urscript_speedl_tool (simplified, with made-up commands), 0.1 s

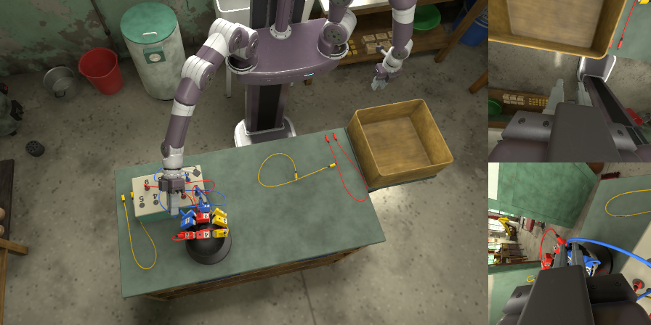R -245 1185 341, -2 55 -83, -60 66 45, 11. L 577 1195 895, -2 100 0, -98 -2 -19, 26. Base. Camera 1446, 1 91 41, 100 -1 0

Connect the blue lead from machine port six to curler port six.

right: speedl(in_tool([-0.013, -0.001, 0.012, 0.00, 0.00, 0.00]), a=5)
right: rq_move(254)
left: speedl(in_tool([0.000, 0.000, 0.000, 0.00, 0.00, 0.00]), a=5)
left: rq_move(184)
set_base([0.000, 0.000, 0.00])
